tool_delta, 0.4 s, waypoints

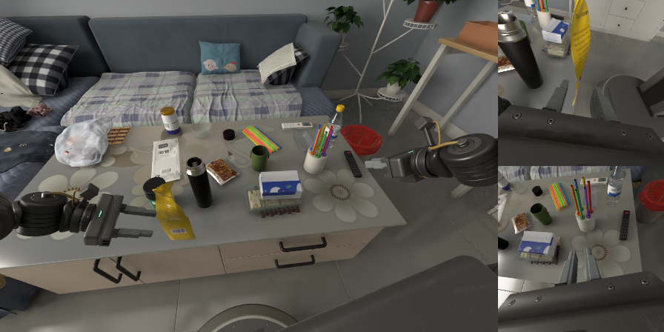R 351 392 395, -26 70 67, 93 0 37, 14. L -258 469 252, 87 48 15, 13 7 -99, 45. Base. Camera 1098, 0 71 70, 100 0 0

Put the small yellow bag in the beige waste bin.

R500500500 L500501496 B500500500
